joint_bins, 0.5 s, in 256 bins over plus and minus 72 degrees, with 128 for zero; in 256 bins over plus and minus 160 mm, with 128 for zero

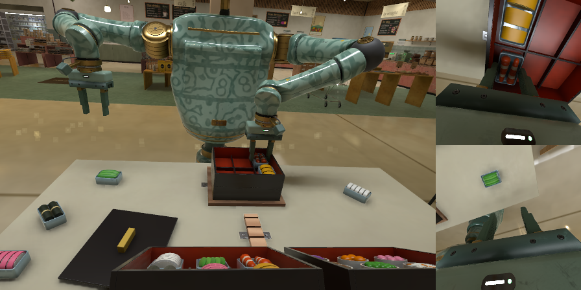R joints 53 101 -51 136 122 -99 -104, 290 -401 212, 1 0 -100, -13 -99 0, 52. L joints 101 32 -121 126 98 -77 117, 335 129 89, -1 1 -100, 0 -100 -1, 45. Torso joints 359. Base. Camera 1019 -78 447, -90 8 -42, 6 100 7

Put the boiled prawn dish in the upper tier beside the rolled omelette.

128 128 128 128 128 128 128 120 128 128 128 128 128 128 128 110 128 128 128 128
